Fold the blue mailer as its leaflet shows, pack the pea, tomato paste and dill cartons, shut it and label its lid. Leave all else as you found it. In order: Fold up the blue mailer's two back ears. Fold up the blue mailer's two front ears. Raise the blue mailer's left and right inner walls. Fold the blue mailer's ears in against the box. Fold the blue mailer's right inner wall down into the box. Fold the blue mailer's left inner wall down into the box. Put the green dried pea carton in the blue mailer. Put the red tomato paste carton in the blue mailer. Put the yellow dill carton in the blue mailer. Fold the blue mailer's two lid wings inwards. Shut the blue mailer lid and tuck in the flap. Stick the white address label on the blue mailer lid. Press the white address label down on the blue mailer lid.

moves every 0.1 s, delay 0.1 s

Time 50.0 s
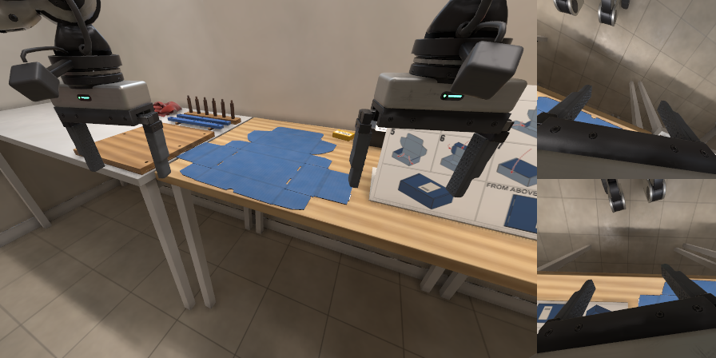C532 R542540309500600500402500518110e598496265 L444544328500600500402500518110e391501280 E510532

hold
R500498500 L500498500
R500494500e500494500 L500494500e500494500
R500488500e500487500 L500488500e500487500
R500482500e500482500 L500482500e500481500
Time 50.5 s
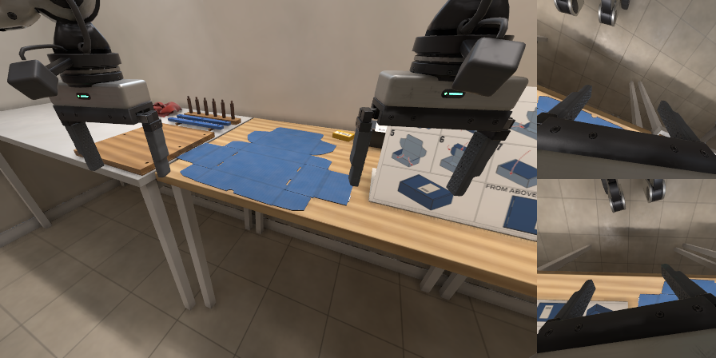C532 R542540309500600500402500519110e598496265 L444544328500600500402500518110e391501280 E510532

R500478500e500479500 L500477500e500479500
R500473500e499477500 L500473500e501477500
R500475500e499478500 L500476500e501478500
R500479500e500479500 L500479500e500480500
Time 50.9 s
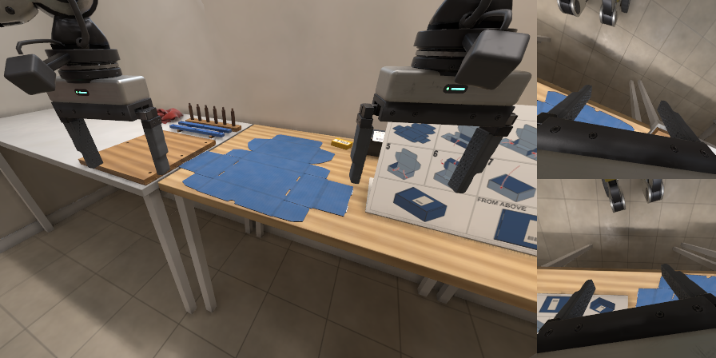C532 R542538309500600500402500518110e598496265 L444542328500600500402500518110e391500280 E510532

R500481500e500480500 L500481500e500480500
R500480500e500480500 L500480500e500480500
R500480500e500480500 L500479500e500480500
R500481500e500480500 L500481500e500480500
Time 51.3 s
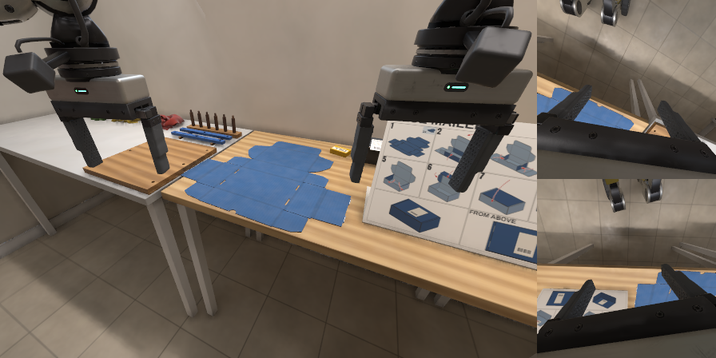C532 R542538309500600500402500518110e598496265 L444542328500600500402500518110e391500280 E510532

R500481500e500480500 L500482500e500480500
R500480500e500480500 L500481500e500480500
R500481500e500480500 L500480500e500480500
R500481500e500480500 L500480500e500480500
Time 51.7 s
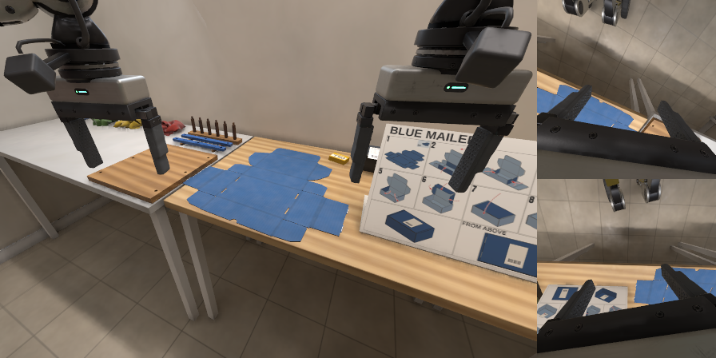C532 R542538309500600500402500518110e598495265 L444542328500600500402500518110e391500280 E510532

R500480500e500480500 L500480500e500480500
R500480500e500480500 L500480500e500480500
R500481500e500481500 L500481500e500481500
R500484500e501482501 L500485500e499482500
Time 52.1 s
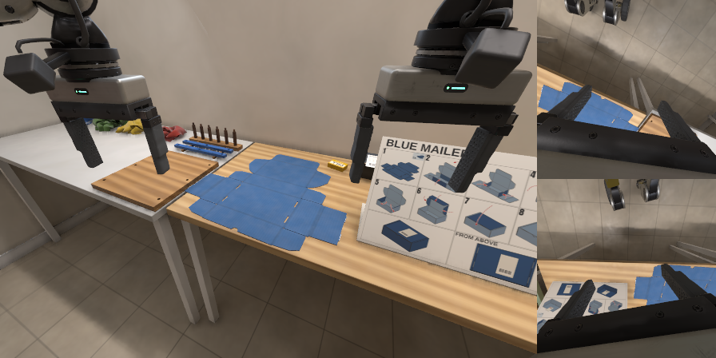C532 R542538309500600500402500519110e598495265 L444542328500600500402500518110e391500280 E510532

R500490500e501486501 L500490500e499486500
R500496500e501493500
hold
hold
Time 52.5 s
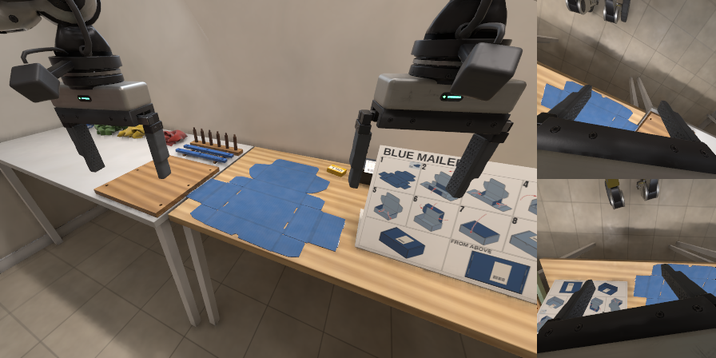C532 R542540309500600500402500518110e598496265 L444544328500600500402500518110e391501280 E510532

hold
hold
B499500504
B494500516
B488500533
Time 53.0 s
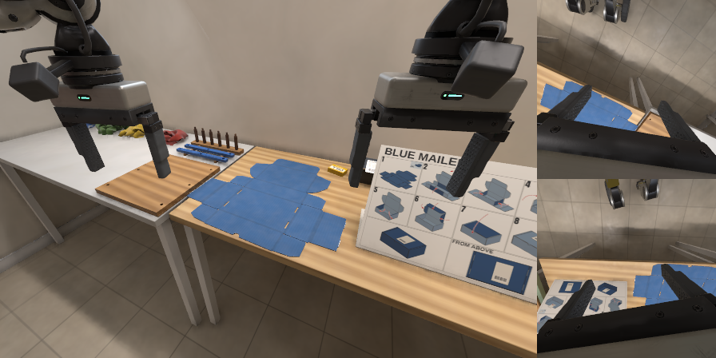C532 R542540309500600500402500518110e598496265 L444544327500600500402500518110e391501280 E510532

R498499499 L498499498 B483499549
B480499559
B478499565
B477499565
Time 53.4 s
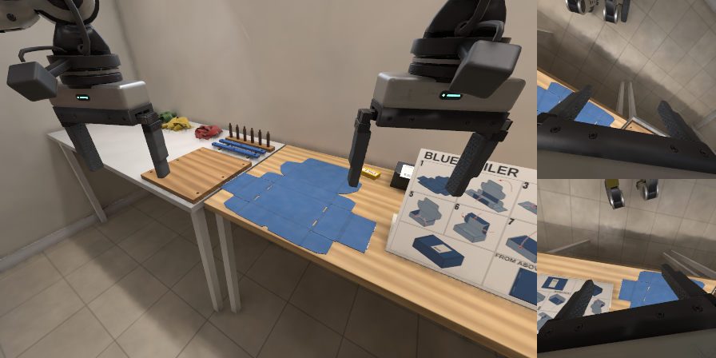C532 R542540310500600500402500518110e598496265 L444544327500600500402500518110e391501280 E510532

B479498560
B483499550
B488499537
B493500520
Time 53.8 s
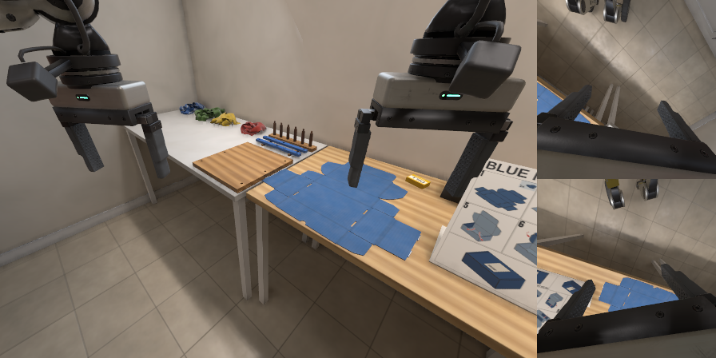C532 R542540310500600500402500519110e598496266 L444544327500600500402500518110e391501280 E510532

L501500501 B500500508
R502500500 L502500501 B510500508
B520500518
R500501502 L500501502 B529501529
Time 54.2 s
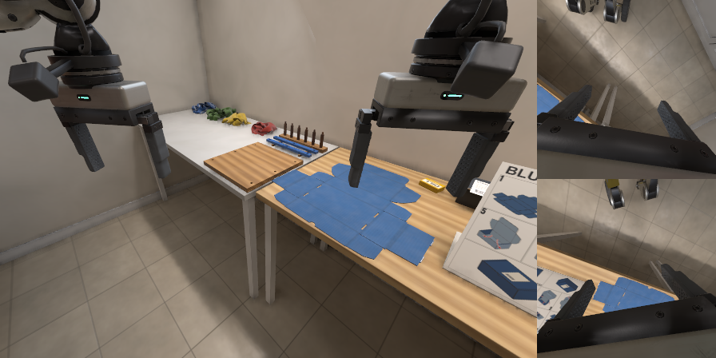C531 R542540309500600500402500519110e598496266 L444544328500600500402500518110e391501281 E510532

B538502539
B546502547
R499501502 L499501501 B552502553
B558503559
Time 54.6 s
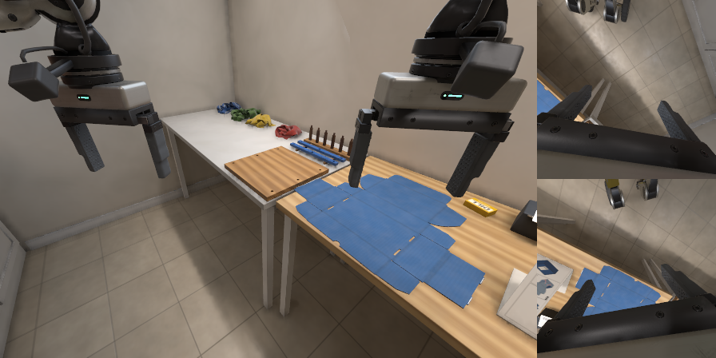C532 R542540310500600500402500518110e598496266 L444544327500600500402500518110e391501280 E510532

L499500500 B563504564
B566504567
B567504569
B567505569
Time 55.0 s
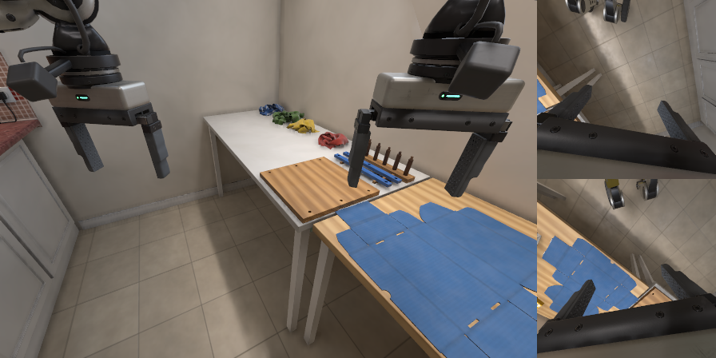C532 R542540310500600500402500518110e598496266 L444544327500600500402500518110e390501280 E510532

B566505567
B563504564
B558503559
R500499499 B552502553
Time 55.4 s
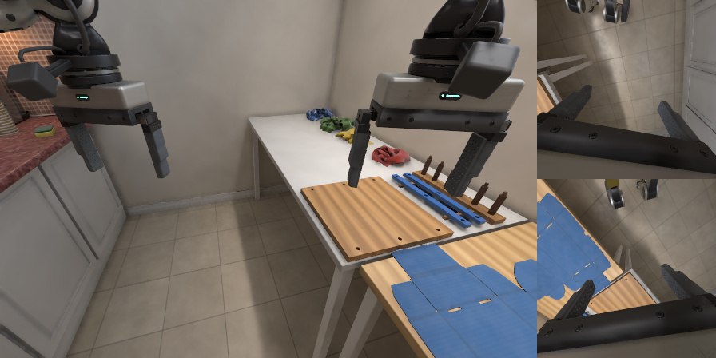C532 R542540310500600500402500518110e598496265 L444544327500600500402500518110e390501280 E510532

B545502547
B538502539
B529501530
B520500520
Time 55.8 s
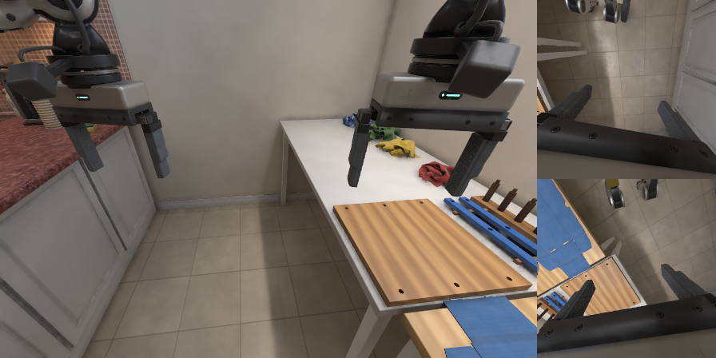C532 R542540310500600500402500518110e598496265 L444544327500600500402500518110e391501280 E510532

R501499498 L501499499 B510500510
B503500500
B500500492
R501500499 B501500484
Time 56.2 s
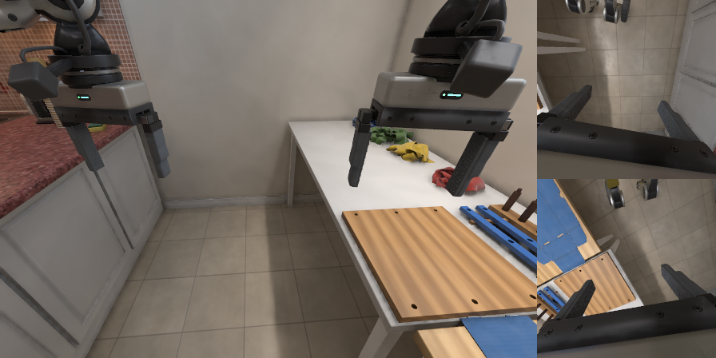C532 R542540310500600500402500518110e598496266 L444544328500600500402500518110e391501280 E510532

B503500476
L501500501 B505500469
B506500462
L501500500 B507499455
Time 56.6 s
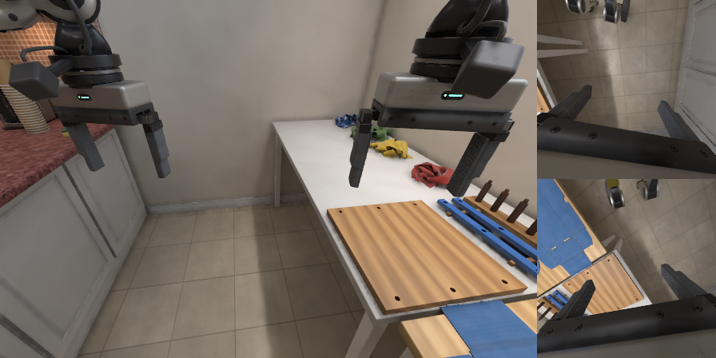C532 R542540309500600500402500518110e598496265 L444544328500600500402500518110e391501281 E510532

L501500500 B507499448
R501500499 B508500442
R501500499 B508500437
B509499432
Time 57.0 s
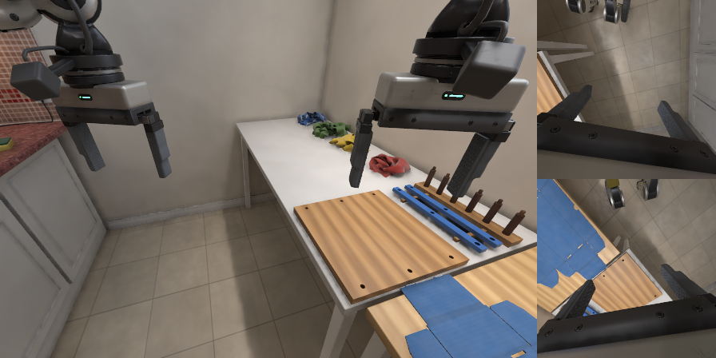C532 R543540309500600500402500518110e599496265 L444544328500600500402500518110e391501281 E510532

L501500500 B510499428
B510499424
B510499421
L500500500 B510499419
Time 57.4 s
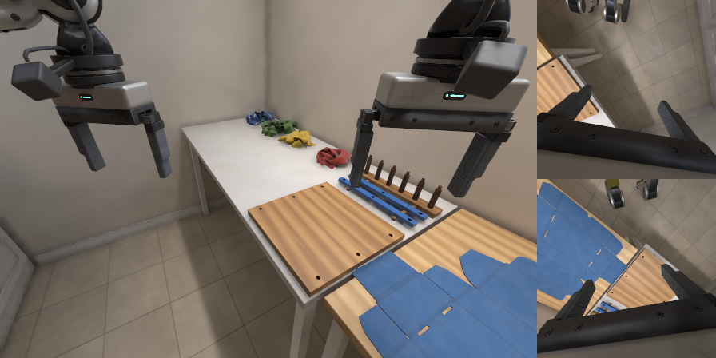C532 R543540309500600500402500518110e599496265 L445544328500600500402500518110e391501281 E510532

B511500419
B511500418
R500500500 B511499418
B511499419
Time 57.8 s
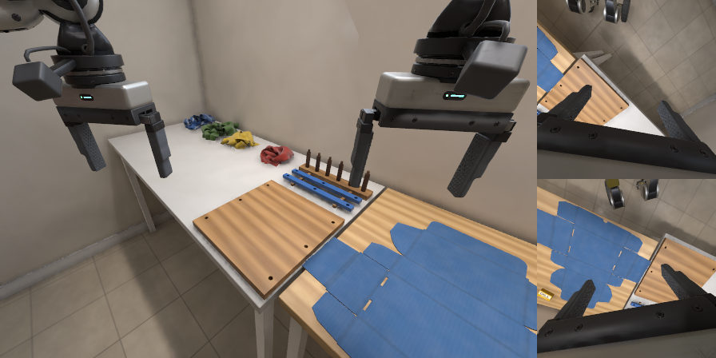C532 R543540309500600500402500519110e599496265 L445544328500600500402500518110e391501281 E510532

B511499421
B510499423
B510499426
B509500430
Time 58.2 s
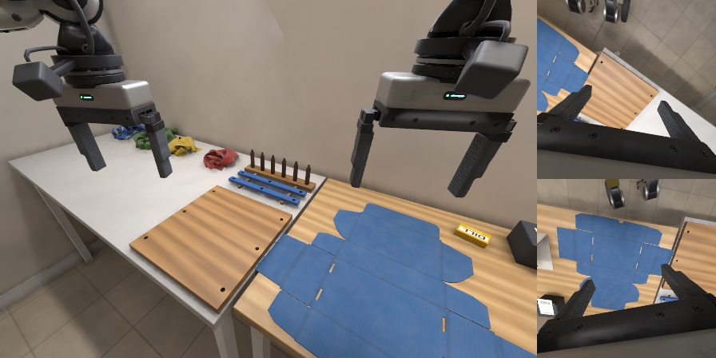C532 R543540309500600500402500518110e599496265 L445544328500600500402500518110e391501281 E510532

B508500435
B508499441
B508499446
L500500500 B506500452
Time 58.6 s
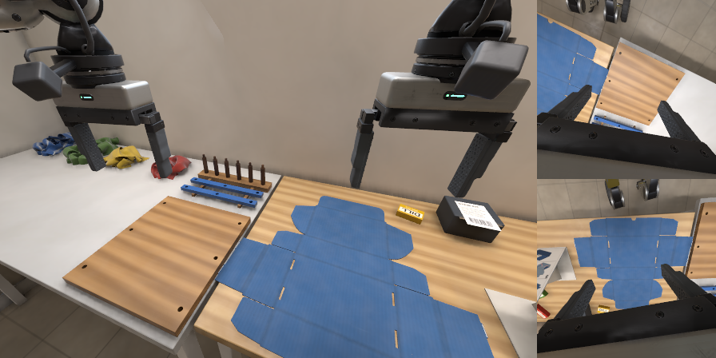C532 R543540309500600500402500518110e599496265 L445544328500600500402500518110e391501281 E510532

R499500500 B505500459
B504500466
L499500500 B504500474
R500500501 L499500500 B503500481
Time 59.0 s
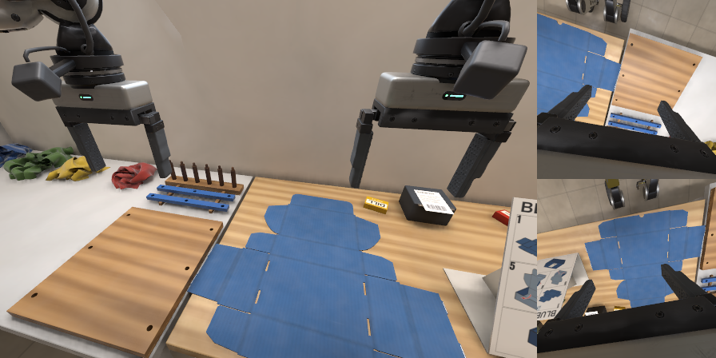C532 R542540309500600500402500518110e598496265 L444544328500600500402500518110e391501281 E510532

B502500489
R499500500
hold
hold
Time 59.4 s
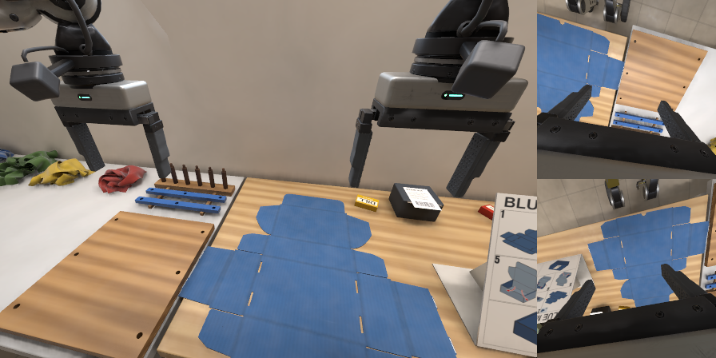C532 R542540309500600500402500518110e598496265 L444544328500600500402500518110e391501281 E510532

hold
hold
E494512
E482536
E469563
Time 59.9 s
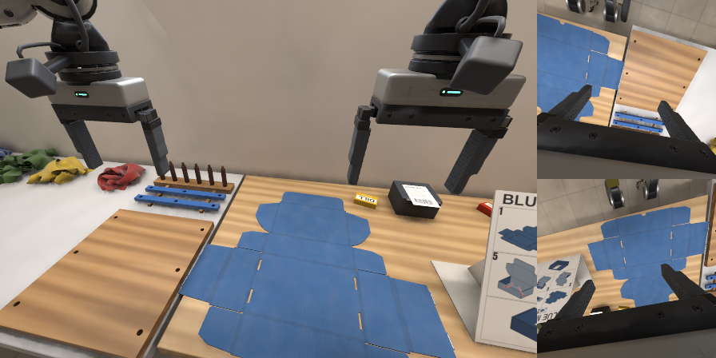C534 R540539311500600500401500516110e597495268 L442543327500600500401500516110e390500278 E509534

E463576
E467566
hold
hold
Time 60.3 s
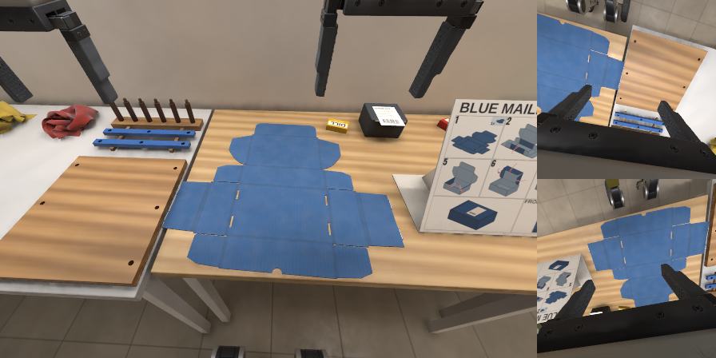C551 R528534319500600500400500502110e591490285 L429537320500600500400500502110e384494265 E501551

hold
hold
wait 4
R499500500500500501500
R496501499499500503500
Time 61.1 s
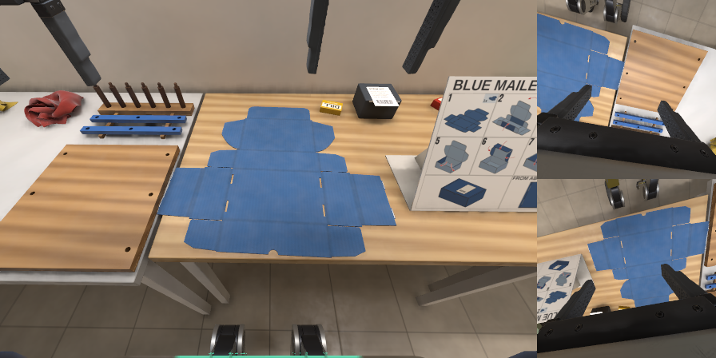C552 R527533319500600500400500501110e591489286 L428537320500600500400500501110e384494264 E500552

R493502499498500505500
R490503499498500507500e501501500
R486503498498501509500e502501500
R483502497497501511500e503504501
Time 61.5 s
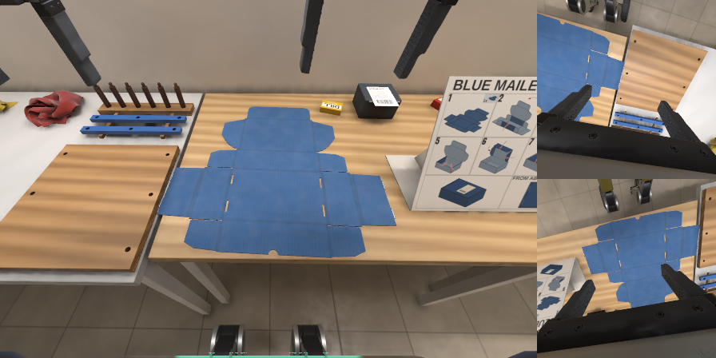C552 R524534319491600498400491501110e591490286 L428537320500600500400500501110e384494264 E500552

R481502497496502513500e503505501
R478501497495503515500e504506501
R475499497495503517500e504507502
R473496498495504519500e505508502
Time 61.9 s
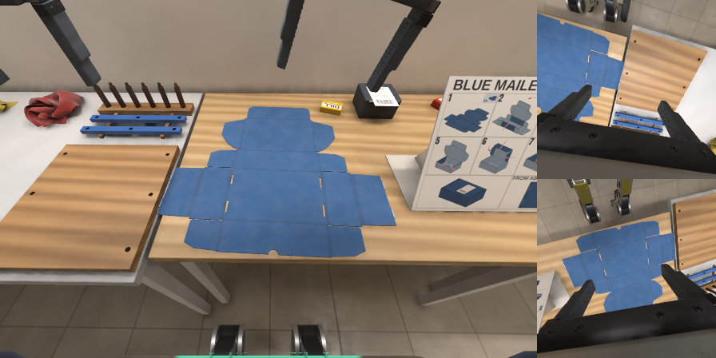C552 R515535317471595492404471505110e593493287 L428537320500600500400500500110e384494264 E500552

R472493500494505521500e506508501
R471489501493507522500e506508501
R471485504492509523500e506510501
R472481507492511525500e507511501
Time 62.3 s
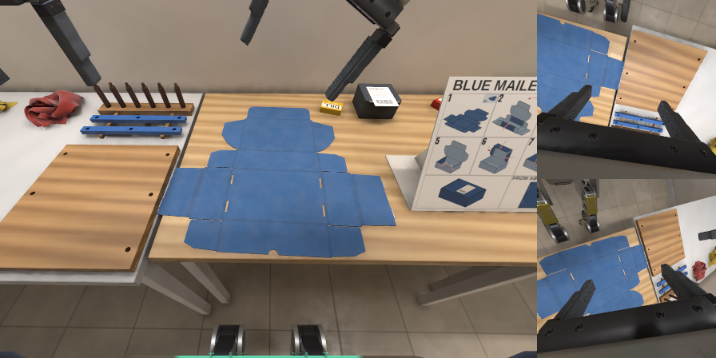C552 R502531318442580488419444518110e595497287 L428537320500600500400500501110e384494264 E500552

R474478512491513526500e508511500
R478475517490515526500e508511500
R483473524489517526500e508512500
R488472529489519526500e508513500
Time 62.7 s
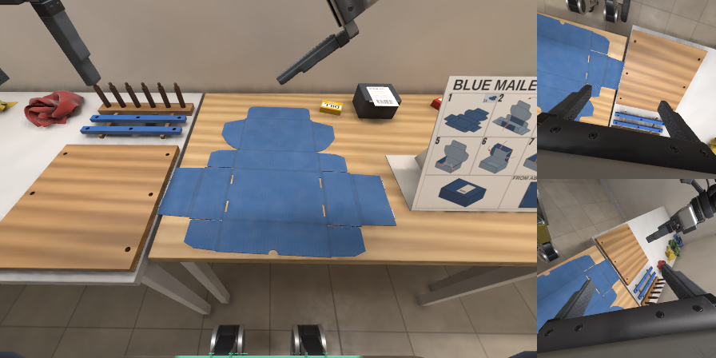C552 R491519325411546496457421544110e599501287 L428537320500600500400500501110e384494264 E500552

R495473535487522526500e509514499
R502474540484524526500e509514499
R509478545481526525500e508513499
R514484546477527525500e506513500
